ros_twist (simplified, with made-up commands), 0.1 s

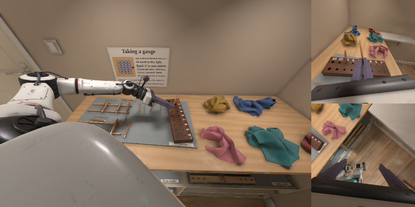R 274 -280 331, 15 3 -99, -29 -95 -8, 128. L 516 286 143, 58 -68 -46, -64 -72 27, 6. Base. Head 42 41. Camera 132 57 544, 56 51 -66, 67 -74 0

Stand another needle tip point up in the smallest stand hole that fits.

right_twist: {linear: {x: 0.000, y: 0.000, z: 0.000}, angular: {x: 0.00, y: 0.00, z: 0.00}}
right_gripper: {position: 0.128}
left_twist: {linear: {x: 0.036, y: -0.093, z: -0.027}, angular: {x: -0.12, y: -0.55, z: -0.42}}
left_gripper: {position: 0.000}
cmd_vel: {linear: {x: 0.000, y: 0.000}, angular: {z: 0.00}}
head: {pan: 0.00, tilt: 0.00}
